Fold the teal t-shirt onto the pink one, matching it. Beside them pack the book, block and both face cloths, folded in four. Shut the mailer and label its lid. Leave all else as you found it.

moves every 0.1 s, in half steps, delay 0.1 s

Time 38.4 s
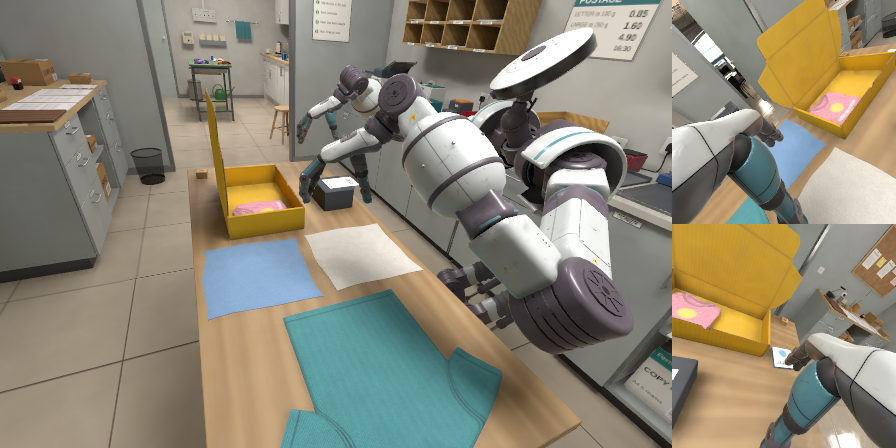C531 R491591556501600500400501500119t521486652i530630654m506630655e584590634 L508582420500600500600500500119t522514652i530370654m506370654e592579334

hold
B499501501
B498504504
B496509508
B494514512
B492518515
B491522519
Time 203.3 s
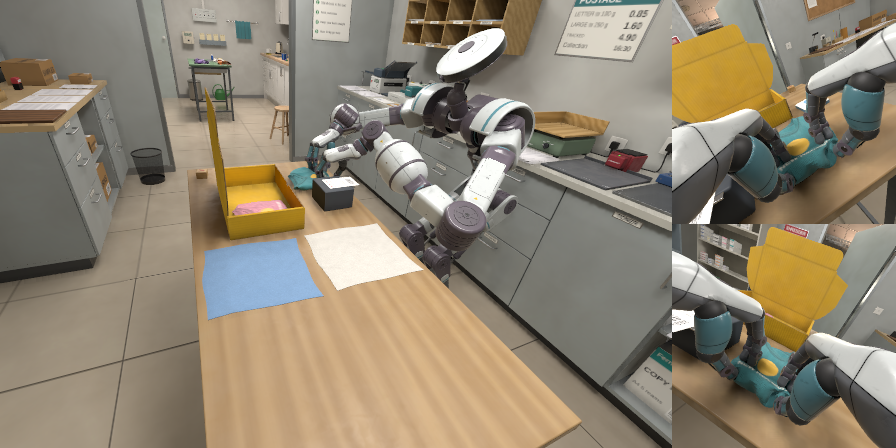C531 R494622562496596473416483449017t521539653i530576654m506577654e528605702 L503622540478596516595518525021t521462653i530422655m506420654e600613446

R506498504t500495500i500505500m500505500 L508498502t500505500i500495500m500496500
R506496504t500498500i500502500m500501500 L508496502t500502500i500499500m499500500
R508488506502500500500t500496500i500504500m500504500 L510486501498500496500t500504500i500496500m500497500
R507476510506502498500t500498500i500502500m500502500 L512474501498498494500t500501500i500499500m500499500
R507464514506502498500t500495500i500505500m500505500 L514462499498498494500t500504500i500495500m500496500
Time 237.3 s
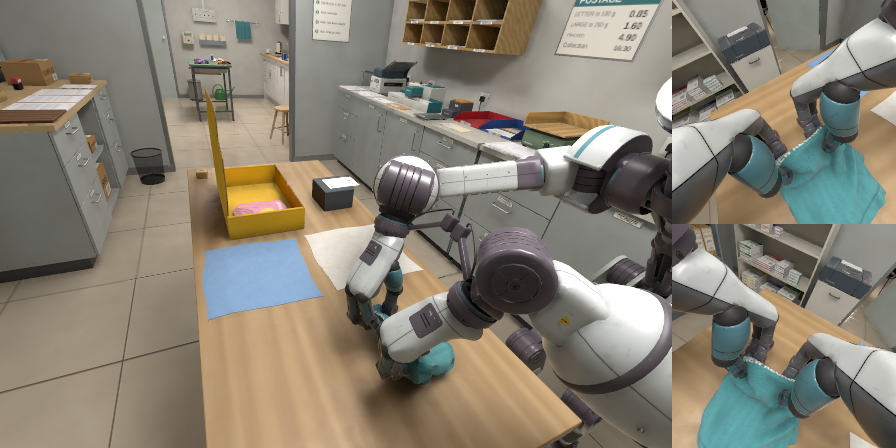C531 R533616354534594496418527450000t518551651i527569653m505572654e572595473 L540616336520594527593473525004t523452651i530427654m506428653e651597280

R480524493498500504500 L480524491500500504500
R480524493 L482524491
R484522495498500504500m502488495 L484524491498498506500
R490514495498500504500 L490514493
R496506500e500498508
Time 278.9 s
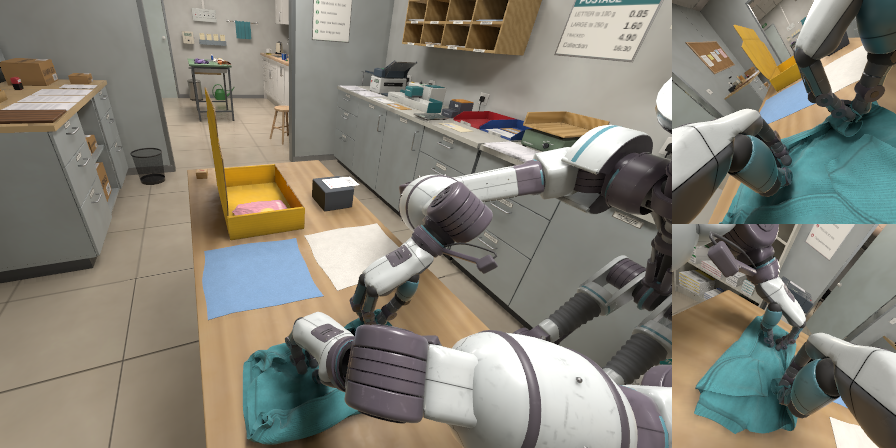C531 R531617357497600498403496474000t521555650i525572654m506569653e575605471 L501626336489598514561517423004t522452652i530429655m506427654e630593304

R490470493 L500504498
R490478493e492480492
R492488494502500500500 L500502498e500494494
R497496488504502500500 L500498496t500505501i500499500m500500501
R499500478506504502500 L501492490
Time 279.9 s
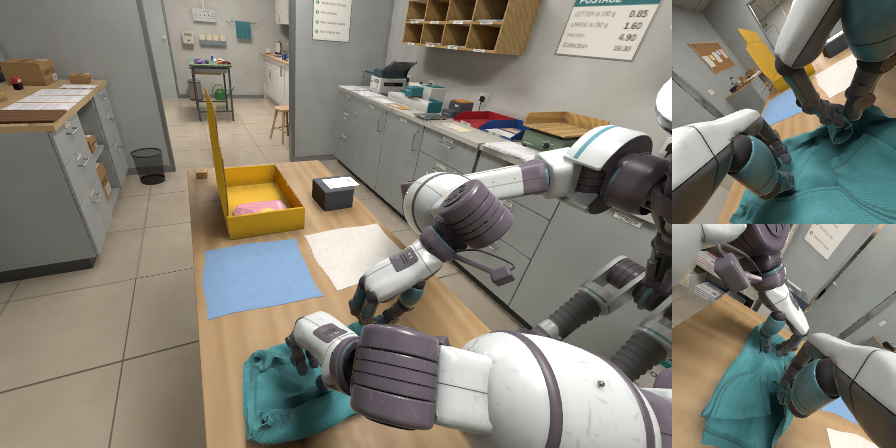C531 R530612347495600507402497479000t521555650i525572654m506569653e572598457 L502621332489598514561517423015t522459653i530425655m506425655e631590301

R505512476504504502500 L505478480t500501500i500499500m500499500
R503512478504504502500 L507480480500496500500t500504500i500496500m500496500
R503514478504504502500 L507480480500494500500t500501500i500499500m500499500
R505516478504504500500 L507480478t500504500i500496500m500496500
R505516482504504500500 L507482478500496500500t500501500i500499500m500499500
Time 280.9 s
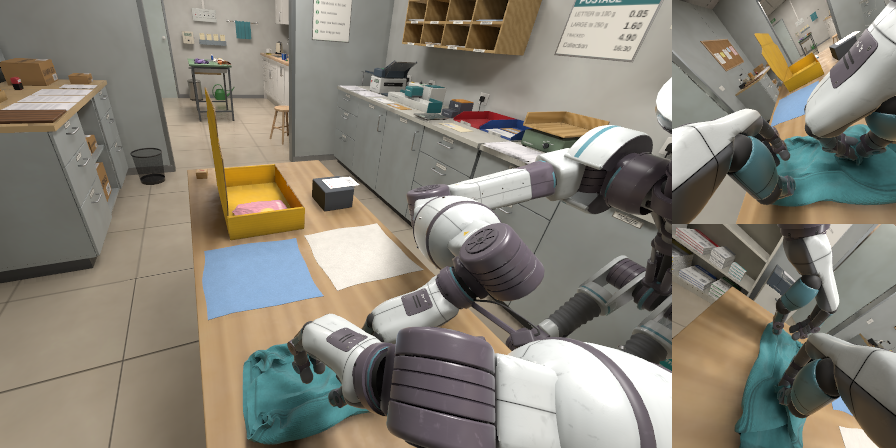C531 R532619336494599515401496487000t521555650i525572654m506569653e574598442 L506610320488598513566517427029t521466653i530418655m506417655e635586294

L502496494i500499500
hold
hold
hold
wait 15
R494506500
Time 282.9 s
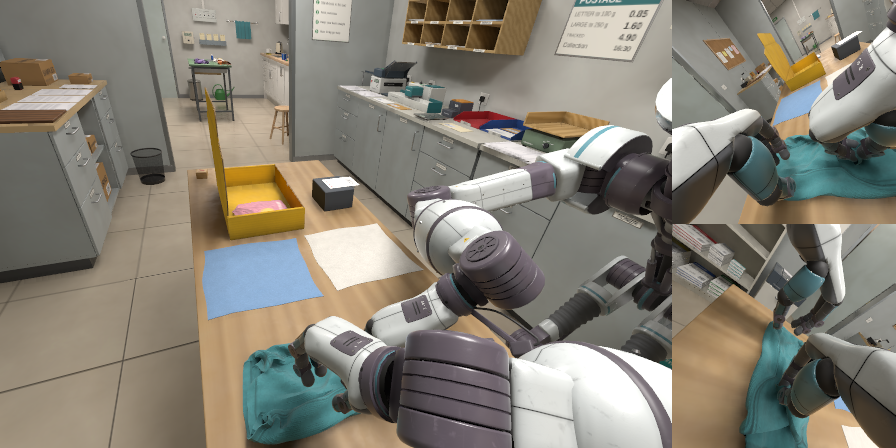C531 R532621336494598516401496488000t521555650i525572654m506569653e574598441 L507609318488598513567517428031t521468653i530416655m506416655e636586292

R490512499 L500498498
R490514499
R492510500t505528487 L500498498
R494504500t504519492i504480492m500493497 L502498498
R496500500t502503499i504490497m500499499 L502496496500498500500
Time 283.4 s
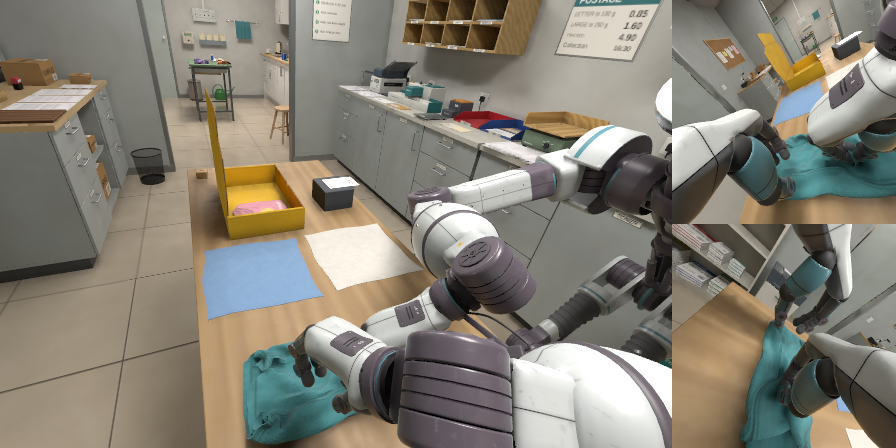C531 R530623335494598516401496488000t521555650i526572655m506569654e574599441 L507609318488598513567517428031t521468653i530416655m506416655e636586292

Rt500487503i503502500m500506501
R498500498t499489503i500499500m500504501 L502498498
Rt499486502i500504500m500507501
Rt500495501i500502500m500502500 L502498498
Rt500496500i500505500m500504500 L502498498
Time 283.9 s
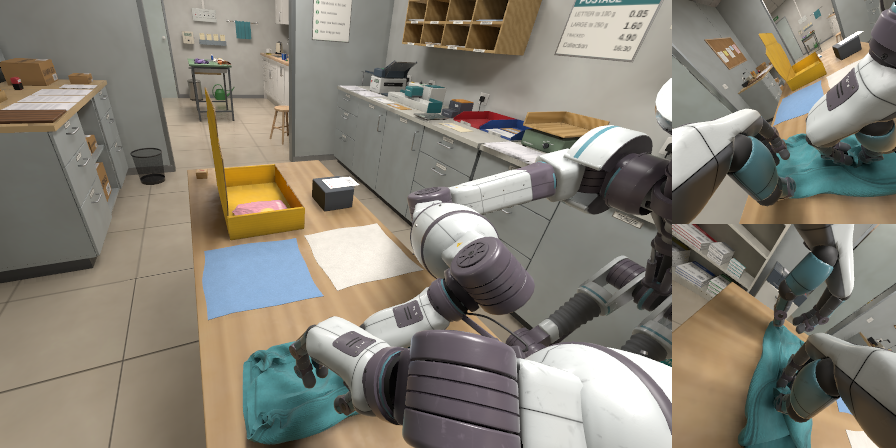C531 R530623335494598516401496488013t521541653i530573654m506575654e574599441 L507608317488598512568517428031t521468653i530416655m506416655e637586292

Rt500499500i500502500m500501500 L502498496
R498500500t500496500i500505500m500504500 L504496496
R498498500t500499500i500501500m500501500 L506496494500498500500t500502500i500499500m500499500
R500486500t500496500i500504500m500504500 L515492487502486498500e524500471
R502470500t500499500i500501500m500502500 L525488479504474496500i500499500m500499500
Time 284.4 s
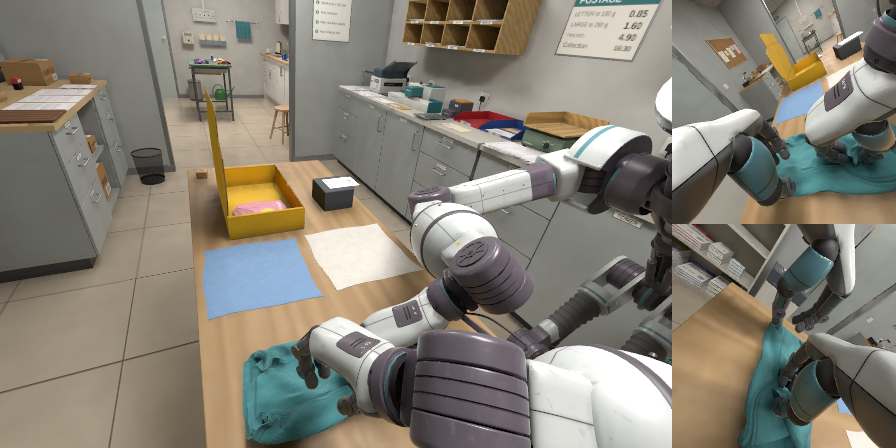C531 R529623335494598516401496488020t521538653i530578654m506578654e574599441 L508607316488598512568517429032t521468653i530416655m506416655e638586290

R502456500t500496500i500505500m500505500 L537484476506468496500t500502500i500498500m500498500
R502454500t500493500i500507500m500507500 L545486479506466496500t500501500
R500460506496494500500t500492500i500508500m500508500 L543486484506466496500t500502500i500498500m500498500
R501466514490486499500t500499500i500500501m501500500 L541488490506466496500
R500470530486482501500t500499500i500501500m500501500 L542490496504468496500i500499500m500499500
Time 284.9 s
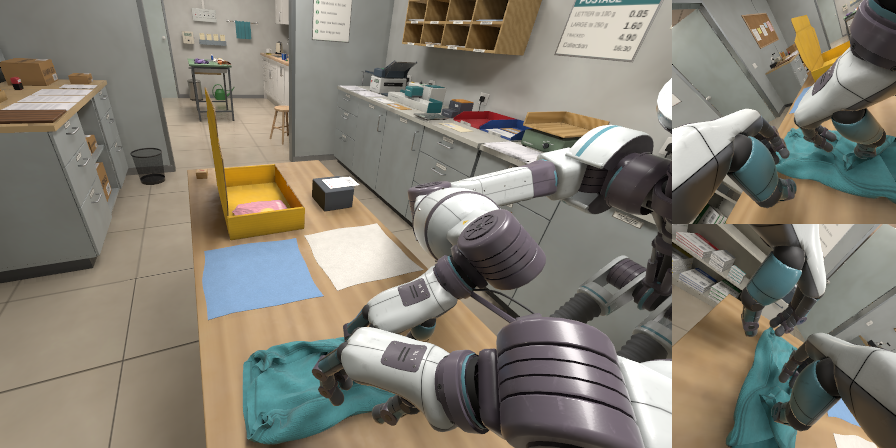C531 R530612336494599514401496484037t521529653i530587655m506587654e573594441 L519603311488598513588517455038t521471653i530413655m506413655e651589277

R500472540486482501500t500497500i500502500m500502500e492506572 L544488499504468496500i500499500m500499500
R503476550486484499500e493506580 L546490499504466496500t501501500e548494463
R503476558486484499500t500499500i500501500m500501500 L546492499504466496500i500499500m500499500e546492467
R502478570488482499500t500499500i500501500m500501500 L548490503506468496500t500501500e540494472
R501480580488482499500 L548492507506468494500t500501500i500499500m500499500e537496476
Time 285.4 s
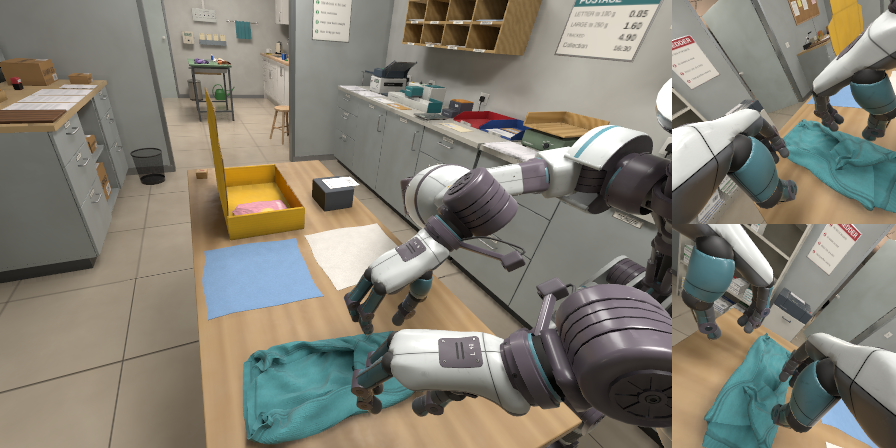C531 R530605348491600500405492469040t521528653i530588655m506589654e572596460 L531601310486598513598515485040t521472653i530412655m506412655e665589266

R503484590486484499500 L550494509504466494500t500501500
R502484596486484499500t500499500i500501500m500501500 L551494511504466496500t500502500i500499500m500499500
R504488604486482499500 L553496515504466496500
R504492600488484499500 L551496515502470494500t500501500
R502498564492490498500 L531498512502482494500
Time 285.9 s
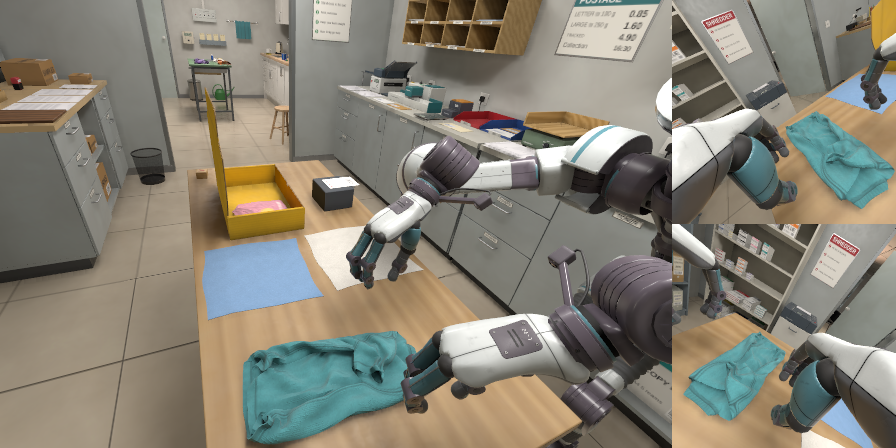C531 R531601373491599486411486456043t521527653i530590655m506590654e577601491 L545599313485598513598512518043t521474653i530411655m506410655e675588260

R499500522
L498504498500500498500
hold
hold
hold
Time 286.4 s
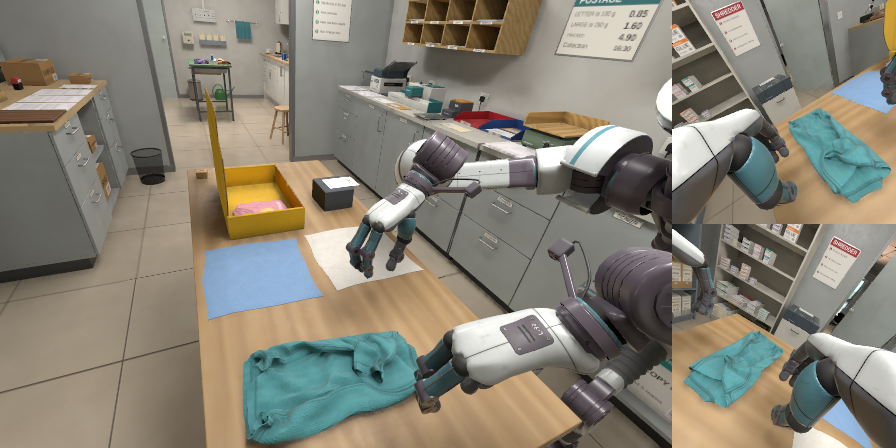C531 R531600377493598484413486453043t521526653i530590655m506590654e580602500 L548599314486598513597511523043t521474653i530411655m506410655e676588260

R500500502
R500502502 L500500500
R500502502e500492506
R500500502
L502498502
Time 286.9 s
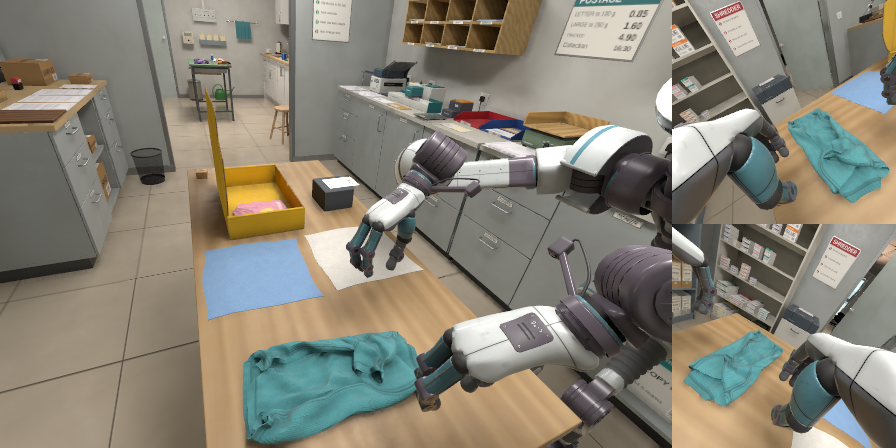C531 R531601378493598484413486453043t521526653i530590655m506590654e580602501 L548599314486598513597511522043t521474653i530411655m506410655e676588260

hold
hold
R506510464504502500500 L486504495498512500500t500501500i500498500m500498500
R512520429506504500500m500499500 L476506491496526502500e496496502
R515526411506506500500 L471508486496532502500t500502500i500498500m500498500
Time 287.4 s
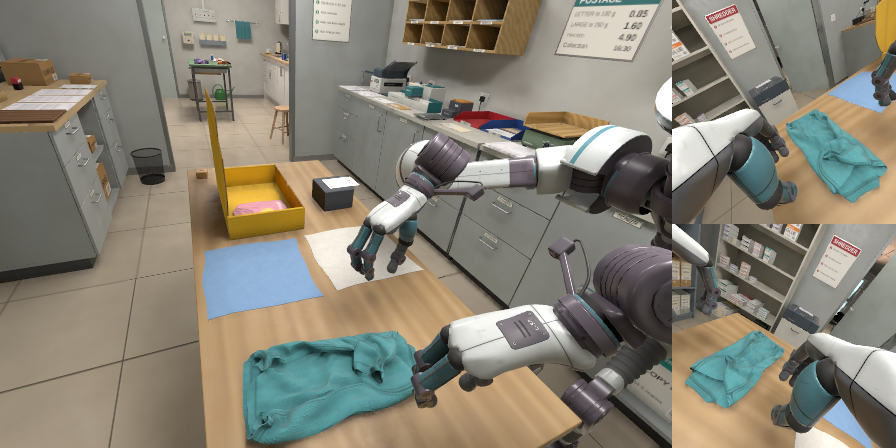C531 R532602374493599485412487454043t521526653i530590655m506590654e579602498 L546599314487598513598511516045t521474653i530409655m506409655e675588260

R515526417508506498500 L471506486496532504500
R514524427508506498500 L472504492496532504500t500503500i500498500m500498500
R512522437506506500500t501501500i500499500 L474502495496532502500t500501500i500499500m500499500
R511524443506504500500e493500442 L472502496496532502500t500503500i500497500m500497500
R509526448506504500500e495498448 L472504494496530504500t500501500i500499500m500499500
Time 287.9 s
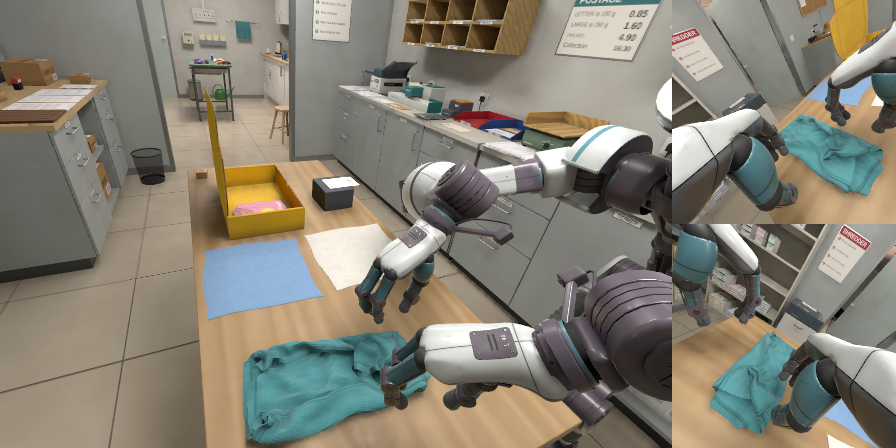C531 R536609354494599492410491458042t521527653i530589655m506589654e575603476 L539600312489599512598513485050t521477653i530407655m505407655e671588262

R506526458506506500500 L474506497496530504500t500503500i500497500m500497500
R506526466506504500500 L474506497496530502500t500501500i500499500m500499500
R503526474 L472504500496530502500t500504500i500496500m500497500
R503530480500502500500 L470502502496530504500t501501501i500499500m500499500
R503532484 L470502504496530504500t501504501i500496500m500496500
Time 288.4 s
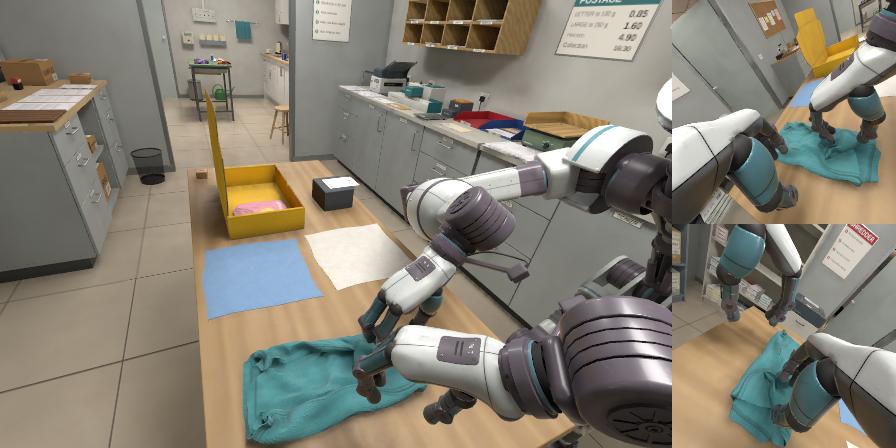C531 R537616344494600497408493461041t522527653i530589655m506589654e574604464 L531602311490599511589514457057t521480653i530403655m505403655e664588267

R503530486 L470504506496530504500t500501500i500499500m500499500
R501528490 L474504506494530504500t500504500i500496500m500496500e462488526
R500526494 L480504507494528504500t500501500i500499500m500499500
R500520498e502504504 L484502505496520502500t500504500i500497500m500496500
R502516500 L488502505500514500500t500501500i500499500m500499500
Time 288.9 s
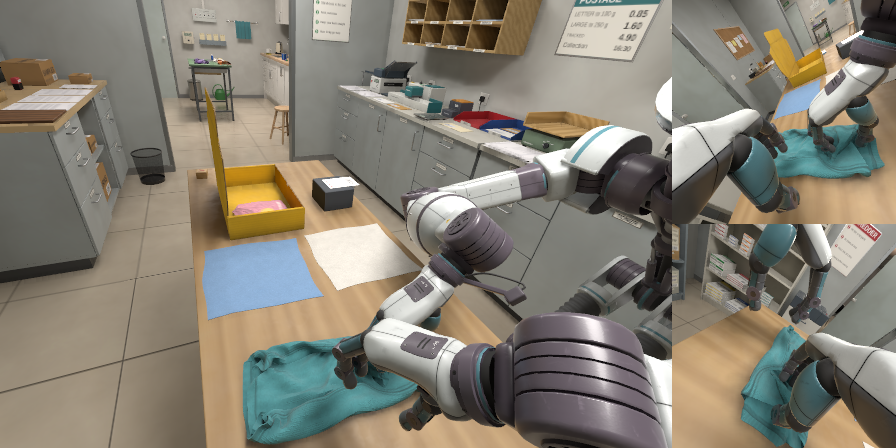C531 R538623341494600497408493461041t522527653i530589655m506589654e575608462 L525603312489599510575514436064t521484654i530400655m505400655e653587274

R500514500 L492502504500512500500t500504500i500496500m500496500
R500516500 L496504502500510500500t500504500i499496500m500496500
L498502500500506500500
hold
hold
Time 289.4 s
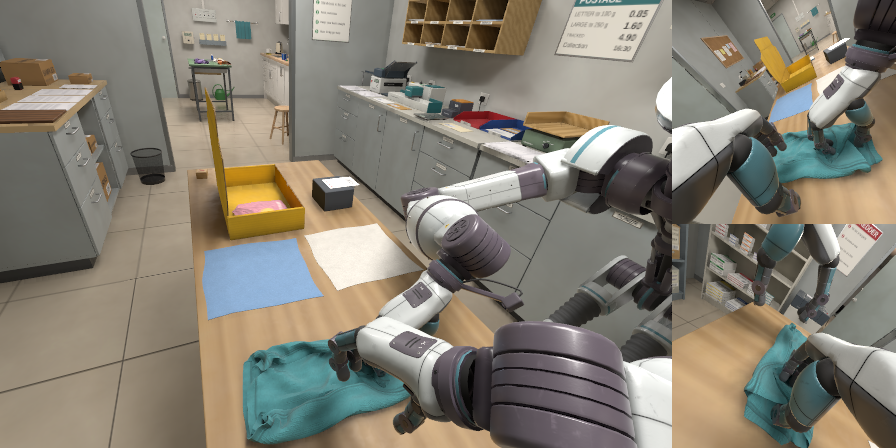C531 R538626341494600497408493461041t522527653i530589655m506589654e576609463 L523603313490599511568514428073t521488654i530395655m505395655e649586278

L498500500
hold
R502504502 L496502506498502498500
R508502506500498500500t499500500 L491506514498504498500
R513502513 L487510521498506498500
R513502515 L487512523496506498500
